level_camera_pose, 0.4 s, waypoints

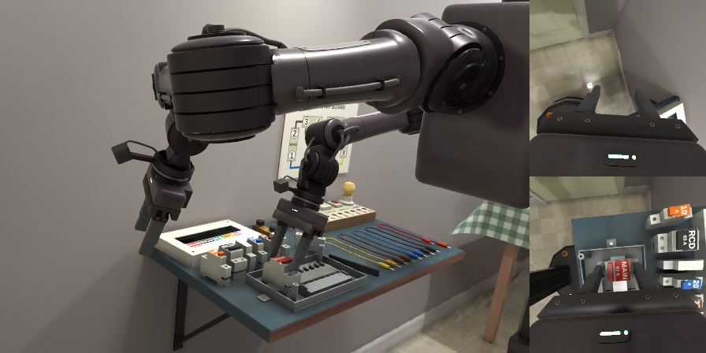R 86 384 920, -26 94 -22, -68 -1 74, 57. L -176 301 757, -31 94 12, -35 -23 91, 63. Base. Camera 458, 3 22 97, 99 -12 0
R521596480474594478432499574057 L456575439469594512465477591063 B500500500

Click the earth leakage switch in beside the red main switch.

R516586483474594477432499573063
